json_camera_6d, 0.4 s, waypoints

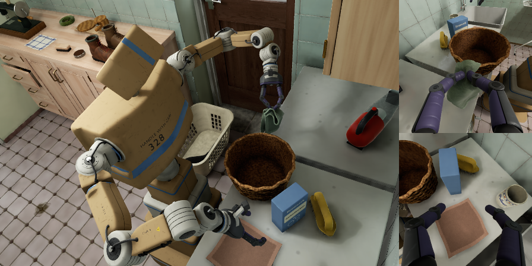R 169 287 962, 71 27 66, 37 65 -66, 78, tips 0 -48 146, 0 47 147. L 301 -106 1288, 1 99 -15, -98 4 21, 1, tips 0 9 146, 0 -9 147. Camera 1139, -18 -65 -74
{"right": {"position": [0.169, 0.287, 0.962], "rotation": [0.607, -0.708, -0.361, 0.367, 0.653, -0.663], "gripper": 0.078, "thumb": [0.000, -0.048, 0.146], "index": [0.000, 0.047, 0.147]}, "left": {"position": [0.301, -0.106, 1.288], "rotation": [-0.213, -0.141, -0.967, -0.977, 0.042, 0.209], "gripper": 0.001, "thumb": [0.000, 0.009, 0.146], "index": [0.000, -0.009, 0.147]}}

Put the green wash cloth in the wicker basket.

{"right": {"position": [0.170, 0.287, 0.962], "rotation": [0.607, -0.708, -0.362, 0.366, 0.653, -0.663], "gripper": 0.078, "thumb": [0.000, -0.047, 0.146], "index": [0.000, 0.047, 0.147]}, "left": {"position": [0.256, -0.058, 1.268], "rotation": [-0.261, -0.113, -0.959, -0.963, -0.038, 0.267], "gripper": 0.000, "thumb": [0.000, -0.014, 0.134], "index": [0.000, 0.024, 0.127]}}
